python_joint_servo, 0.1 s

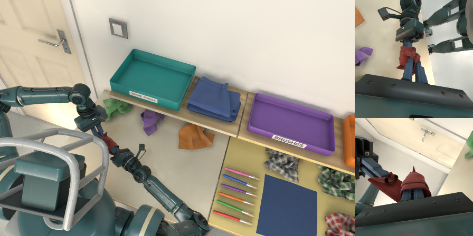R joints 29 28 -64 116 -97 2 -170, 377 109 217, 32 93 17, 62 -7 -78, 4. L joints 111 47 -92 116 121 -84 -46, 355 113 294, -13 -26 -96, -90 44 0, 8. Torso joints 324. Base. Camera -83 -305 1167, 59 14 -80, 33 -94 7
right.servo_j([0.513, 0.493, -1.122, 2.024, -1.696, 0.031, -2.976])
right.gripper.move(0.004)
left.servo_j([1.931, 0.818, -1.607, 2.028, 2.112, -1.459, -0.810])
left.gripper.move(0.008)
torso.move(0.324)
base.move(0.000, 0.000, 0.000)

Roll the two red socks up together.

right.servo_j([0.559, 0.511, -1.177, 2.019, -1.767, -0.023, -3.026])
right.gripper.move(0.000)
left.servo_j([1.925, 0.820, -1.610, 2.031, 2.106, -1.453, -0.811])
torso.move(0.325)
